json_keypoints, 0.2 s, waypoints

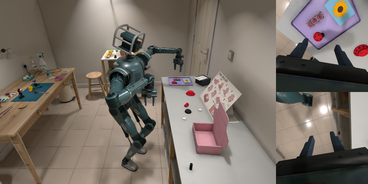R 306 -243 203, 0 0 -100, 94 34 0, 45. L 310 564 160, 0 -1 -100, 85 -53 0, 75. Base. Camera 744 -1262 935, -40 77 -49, 90 43 -5
{"right": {"points": [306.3, -242.0, 322.8, 276.0, -253.7, 202.8, 336.9, -231.3, 202.8]}, "left": {"points": [310.4, 565.2, 280.5, 350.7, 539.0, 160.6, 269.7, 589.0, 160.3]}, "base": [0.0, 0.0, 0.000]}

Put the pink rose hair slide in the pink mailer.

{"right": {"points": [306.2, -241.9, 322.8, 275.9, -253.7, 202.8, 336.8, -231.3, 202.8]}, "left": {"points": [304.8, 588.4, 259.0, 325.5, 563.7, 139.1, 282.9, 611.0, 138.9]}}
